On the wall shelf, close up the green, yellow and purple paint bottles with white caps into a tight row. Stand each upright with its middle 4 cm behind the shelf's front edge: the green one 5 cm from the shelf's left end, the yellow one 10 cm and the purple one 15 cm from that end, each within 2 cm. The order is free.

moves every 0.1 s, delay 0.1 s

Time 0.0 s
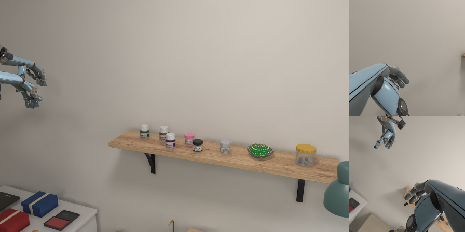C517 R377563483500600500538500592108t516523626i525655627m507655627r489656622l472656603e382559388 L350563576500600500461500408108t516477626i525345627m506345627r489344622l472344603e270552557

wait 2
Rr500488503l500497502
Rr499453501l502470515
Ri501500500r500421478l507429508
Rr501424450l509412473
Rr501455452l505439449
Rr502486472l502476457
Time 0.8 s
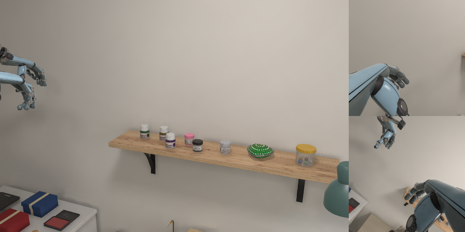C517 R377563483500600500538500592108t516523626i526655627m507655627r488577602l478585611e382559388 L350563576500600500461500408108t516477626i525345627m506345627r489344622l472344603e270552557

Rr501498495l500497477
Rr501499497l501499492
Rl501501496
R502501502t500507500i500493500m500493500l501500498
R510504511501501499500t500509502i500488500m500488500r500500498e510501508
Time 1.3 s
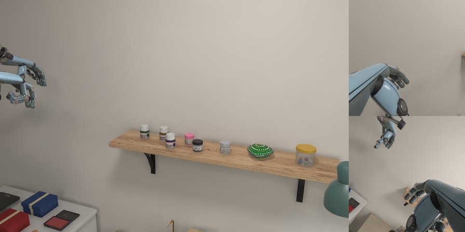C517 R377563483500600500538500592108t516523626i526655627m507655627r490563573l479560564e382559388 L350563576500600500461500408108t516477626i525345627m506345627r489344622l472344603e270552557

R520508522501502497500t500511501i500488500m500488500e514498512
R528511531502502496500t500510500i500488500m500488500e511493512
R532513536503503496500t500512500i500488500m500488500
R534513538503503496500t500508500i500488500m500488500
R534514538503503495500t500506499i500495500m500495500
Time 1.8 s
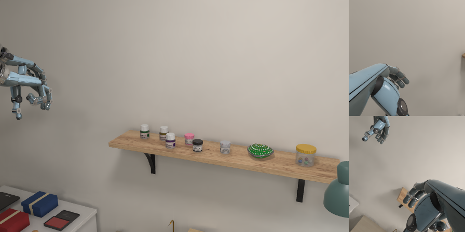C517 R389567496504600502541496591083t516537629i526637627m506637627r491563572l479560563e388556394 L351563576500600500461500408108t516477626i525345627m506345627r489344622l472344603e270551557

R535514538503504495500t500505498i500495500m500495500
R535514538504504495500t500506500i500496500m500496500
R535514539504503494500t500500499i500499500m500499500
R535514539503503494500t500503500i500497500m500497500r500500498l501500498
R535514538503504495500t500505500i500499500m500499500r500501500l501500500
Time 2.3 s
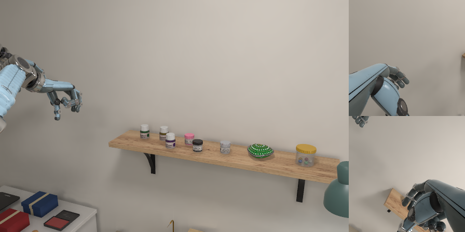C517 R408575517512599506546489588066t516545628i526628627m506628627r491563572l479560563e397550407 L351563576500600500461500408108t516477626i525345627m506345627r489344622l472344603e270551557

R535515538504504495500t500505500
R535514539504503495500t500503500i500499500m500498500r500501500l501500500
R535514539504503495500i500501500m501500500l501500500
R535514538503503495500
R535514538503503494500i500501500m500501500
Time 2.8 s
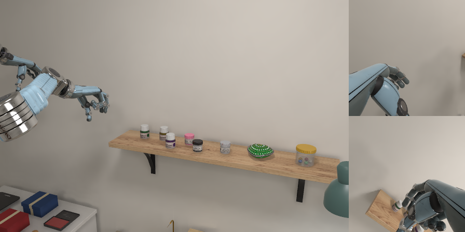C517 R428583538520597510550481585060t516550628i526627627m507626627r491563572l480561562e407552426 L351563576500600500461500408108t516477626i525345627m506345627r489344622l472344603e270551557

R535514539504503494500
R535514539504504495500
R535514538503504495500e506513539
R534514538503503495500
R533512537504503495500
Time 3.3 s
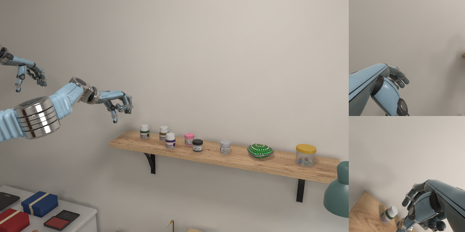C517 R448590559528595512553474581060t516550628i526628627m507627627r491563572l480561562e412559447 L351563576500600500461500408108t516477626i525345627m506345627r489344622l472344603e270552557

R531512534503503495500
R525510528503502495500
R518508521503502496500
R510504510
R503500503
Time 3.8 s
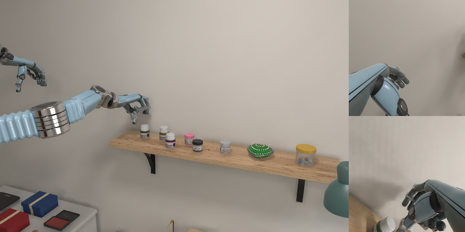C517 R464596576535592514555467577060t516550628i526628627m507627627r491563572l480561562e412566465 L351563576500600500461500408108t516477626i525345627m506345627r489344622l472344603e270552557

hold
L499499499
hold
hold
R499499500 L499500500
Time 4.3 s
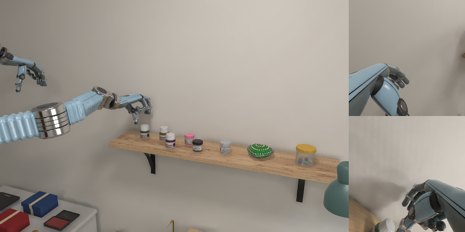C517 R464597577536592515555466576060t516550628i526628627m507627627r491563572l480561562e412567466 L351563576500600500461500408108t516477626i525345627m506345627r489344622l472344603e270552557

hold
hold
R499499500
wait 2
R501506501
R503517503
R504526505
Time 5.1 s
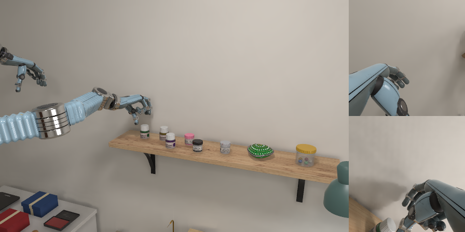C517 R465598577536592515555466576060t516550628i526628627m507627627r491563572l480561562e412567467 L350563576500600500461500408108t516477626i525345627m506345627r489344622l472344603e270552557

R503529505t500501500i500499500m500499500
R502525503
R500520501t500504500i500497500m500497500r499500498l500500498
R500512500t500502500i500499500m500499500r499500500l501500500
Rt500504500i500497500m500497500r500500498l500500499
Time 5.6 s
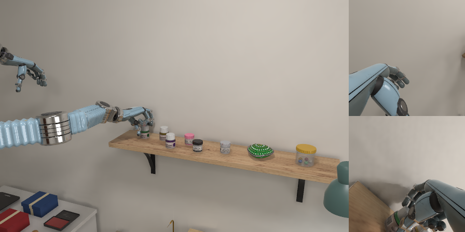C517 R466611579536592515555466576058t516552628i526626627m507626627r491563571l480561562e412574470 L351563576500600500461500408108t516477626i525345627m506345627r489344622l472344603e270552557

Rt500501500i500499500m500499500r500500501l501500501
Rt500504500i500497500m500497500r500500497l501500498
Rt500511499i500489500m500489500r500500501l501500501
Rt500511499i500488500m500488500
Rt500511499i500488500m500488500
Rt500503501i500495500m500501500
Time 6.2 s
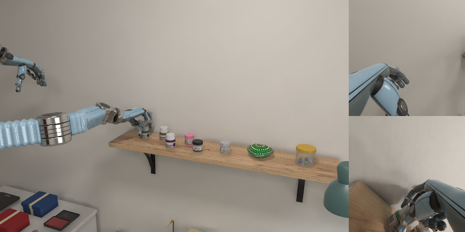C517 R466612579536592515555466576037t516562627i526616627m507616627r491563571l480561562e412575470 L350563576500600500461500408108t516477626i525345627m506345627r489344622l472344603e270552557

Rt500501500i499500500m500499500
Rt500503500i499499500m500498499r500500497l500500498
Rt500506499i499498500m500495499r500499496l501500496
Rt500505499m500496499
Rm500497499r500500496l501500496
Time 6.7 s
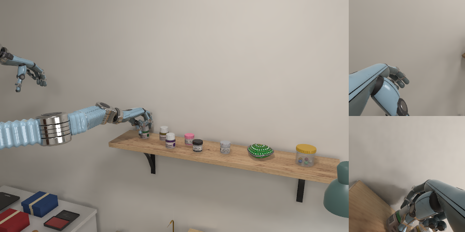C517 R466612579536592515555466576034t516563627i525613628m507615627r491563569l479561560e412575470 L350563576500600500461500408108t516477626i525345627m506345627r489344622l472344603e270552557

Rr499500496l501500497
Ri500498499r499500496l500500497
Rr499500496l500500497
hold
Rr500500496l500501497
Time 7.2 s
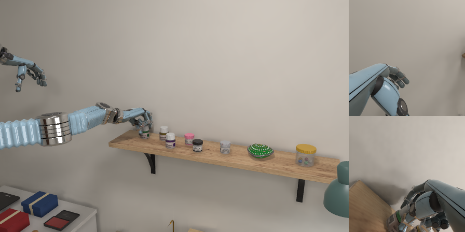C517 R466612579536592515555466576034t516564627i525613627m507615627r491561564l479561555e412575470 L350563576500600500461500408108t516477626i525345627m506345627r489344622l472344603e270552557

R498498499
R495490498
R489484496r500502498l500501498
R477487490
R466495486t500505500i500497500
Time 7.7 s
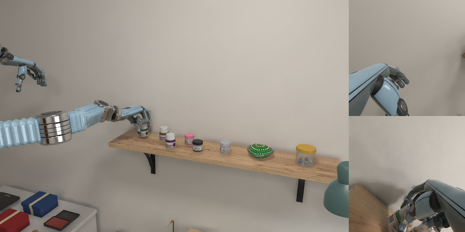C517 R464609579536592515555466576034t516564627i526613627m507615627r491562560l478562552e412573468 L351563576500600500461500408108t516477626i525345627m506345627r489344622l472344603e270552557

R463501485m500496500r499502499l501500499
R465503486t500506500r499502499
R472503489i499496499m500495499
R480502492i499496500
R489501495t501509498i499493499m500492498
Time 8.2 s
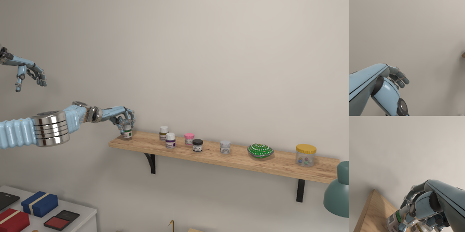C517 R446608572537592516555465576033t516564627i526613627m507614627r490564558l478563551e413571459 L350563576500600500461500408108t516477626i525345627m506345627r489344622l472344603e270552557

hold
hold
hold
R500504501
R500508501
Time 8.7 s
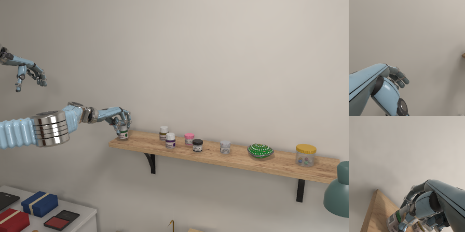C517 R444609570536592515555466576032t516564627i526612627m507614627r490564558l478563551e414571459 L351563576500600500461500408108t516477626i525345627m506345627r489344622l472344603e270552557

R500509500
R500507500
hold
R499501499
hold
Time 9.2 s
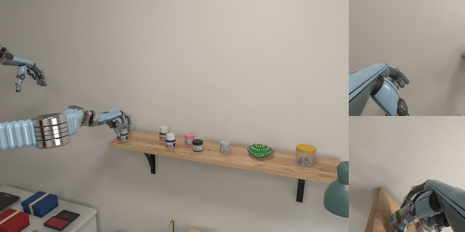C517 R444612571536592515555466576032t516565627i526612627m507614627r490564558l478563551e414572459 L351563576500600500461500408108t516477626i525345627m506345627r489344622l472344603e270552557

hold
Rt500506500i500495500m500494500
Rt500502500i500498500m500498500
R499502500t500499500i500501500m500501500
Rt500497500i499503499m500503499
